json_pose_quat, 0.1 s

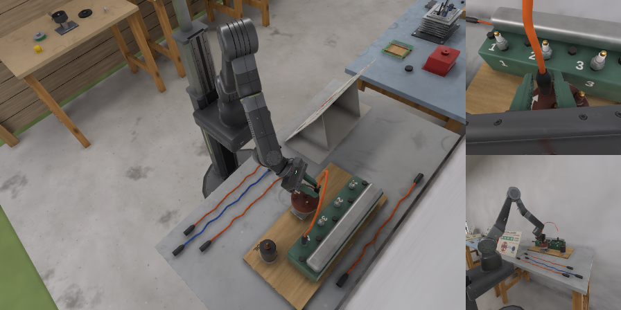R 598 -110 1008, 75 31 -58, 38 -92 0, 27. Base. Camera 873 -585 1976, -50 32 -80, 68 72 -14
{"arm": {"position": [0.598, -0.110, 1.008], "rotation": [0.088, -0.873, -0.173, -0.448], "gripper": 0.027}, "base": [0.000, 0.000, 0.000]}

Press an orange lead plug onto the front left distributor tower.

{"arm": {"position": [0.596, -0.111, 1.011], "gripper": 0.034}}
